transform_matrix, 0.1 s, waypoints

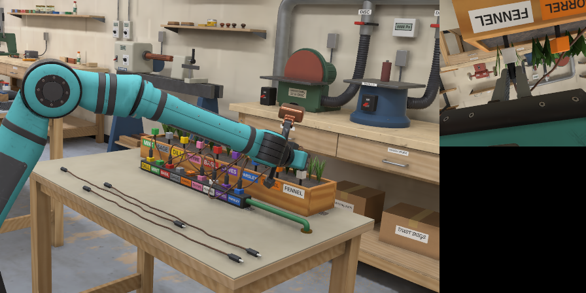R 926 -459 146, 93 -1 -35, 1 100 -1, 13. Camera -398 -1068 505, 81 55 -22, 57 -82 6
matrix: -0.355 0.008 0.935 0.926 -0.002 1.000 -0.009 -0.459 -0.935 -0.006 -0.355 0.146; gripper: 0.013

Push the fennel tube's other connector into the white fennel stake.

matrix: -0.381 0.015 0.924 0.928 0.009 1.000 -0.013 -0.459 -0.924 0.003 -0.381 0.147; gripper: 0.000
